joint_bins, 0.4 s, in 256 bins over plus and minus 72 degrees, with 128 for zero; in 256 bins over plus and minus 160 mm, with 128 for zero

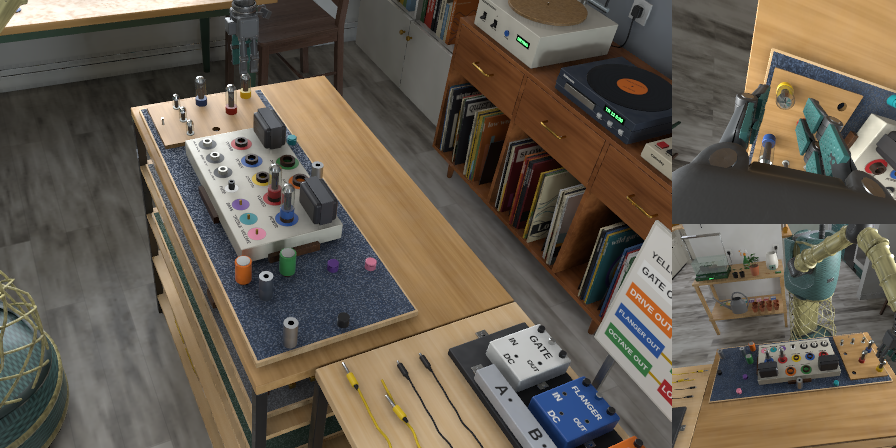R joints 128 -13 -20 73 27 -61 5, 916 -232 137, 0 0 -100, -38 -93 0, 47. Torso joints 598. Base. Camera -236 -1509 1096, 59 46 -67, 67 -74 8

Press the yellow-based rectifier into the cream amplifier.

127 128 128 128 128 128 128 106 128 128 128 128
